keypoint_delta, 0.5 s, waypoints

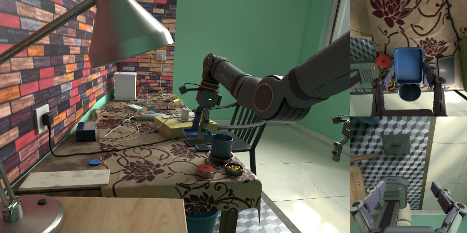R 656 356 790, 0 100 0, 98 0 18, 106. L 93 263 781, -17 98 -3, -16 0 99, 69. Camera 381, 1 27 96, 100 -5 0

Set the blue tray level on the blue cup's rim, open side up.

R500499500495501500504501502 L590495512520501503481501513
